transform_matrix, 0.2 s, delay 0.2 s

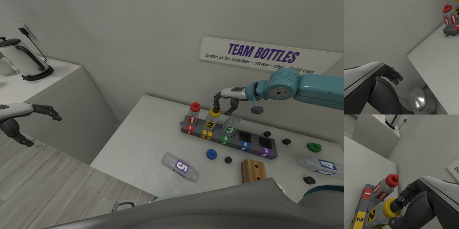R 425 -296 229, 3 3 -100, 86 51 4, 37, tips 15 20 124, 21 72 125, 4 72 125. L 396 374 292, 0 0 -100, -90 43 0, 85, tips 15 3 124, 21 -97 125, 4 -97 125. Base. Camera 125 -12 622, 61 -11 -78, -18 -98 0
right matrix: -0.507 0.861 0.032 0.425 0.862 0.506 0.025 -0.296 0.005 0.041 -0.999 0.229; gripper: 0.037; thumb: 0.015 0.020 0.124; index: 0.021 0.072 0.125; middle: 0.004 0.072 0.125
left matrix: -0.430 -0.903 0.002 0.396 -0.903 0.430 -0.004 0.374 0.003 -0.003 -1.000 0.292; gripper: 0.085; thumb: 0.015 0.003 0.124; index: 0.021 -0.097 0.125; middle: 0.004 -0.097 0.125
base: 0.000 0.000 0.000

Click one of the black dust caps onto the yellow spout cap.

right matrix: -0.507 0.862 -0.001 0.436 0.862 0.507 0.007 -0.290 0.007 0.002 -1.000 0.235; gripper: 0.040; index: 0.021 0.074 0.126; middle: 0.005 0.075 0.127
left matrix: -0.430 -0.903 0.001 0.397 -0.903 0.430 -0.003 0.373 0.002 -0.002 -1.000 0.293; thumb: 0.015 0.003 0.125
